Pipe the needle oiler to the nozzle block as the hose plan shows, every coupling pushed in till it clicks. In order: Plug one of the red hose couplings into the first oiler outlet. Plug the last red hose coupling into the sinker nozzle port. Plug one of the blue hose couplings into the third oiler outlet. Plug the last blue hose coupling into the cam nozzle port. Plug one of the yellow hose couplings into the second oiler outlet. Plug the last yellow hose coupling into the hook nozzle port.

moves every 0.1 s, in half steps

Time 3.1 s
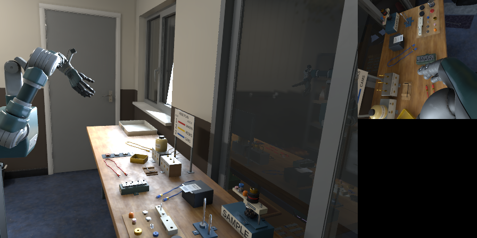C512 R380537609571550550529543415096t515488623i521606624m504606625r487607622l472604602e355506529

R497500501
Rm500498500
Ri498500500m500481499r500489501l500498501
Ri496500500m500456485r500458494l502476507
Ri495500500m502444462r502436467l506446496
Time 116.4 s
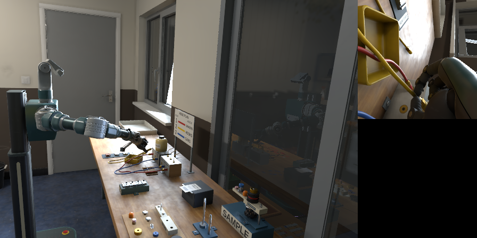C512 R454645657562573530461495592000t519537607i521553609m506545563r489543556l478541551e403581550

R501528506488498526500
R501534506485498533500
R504534505485498533500
R507532507490498527500e515522543
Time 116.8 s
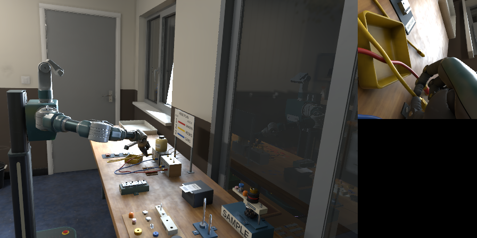C512 R454653658542588523460495592000t519537607i521553609m506545563r489543556l478541551e405588557

R509526508493498517500
R504516505
hold
hold
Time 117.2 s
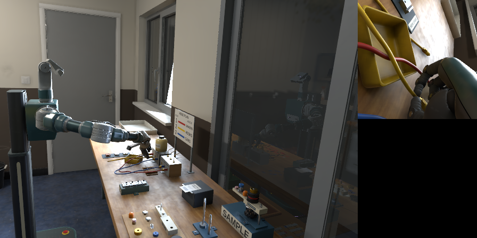C512 R455656658537590522460495591000t519537607i521553609m506545563r489543556l478541551e407590561

hold
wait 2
R500498500
R503498499
hold
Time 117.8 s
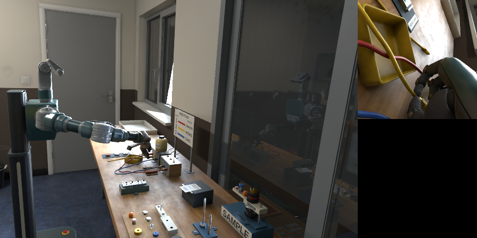C512 R456656658537590522460495591000t519537607i521553609m506545563r489543556l478541551e407590561

hold
hold
R502498504
R507498507
R511498509499500497500
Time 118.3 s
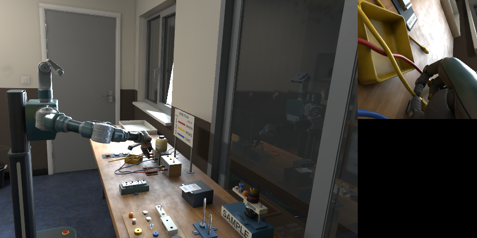C512 R457656659537590522460495591000t519537607i521553609m506545563r489543556l478541551e407590562

R514498507501500496500
R514496507502500494500
R519494508503500492500t500509495i500491495
R526494512t500511494i500490494
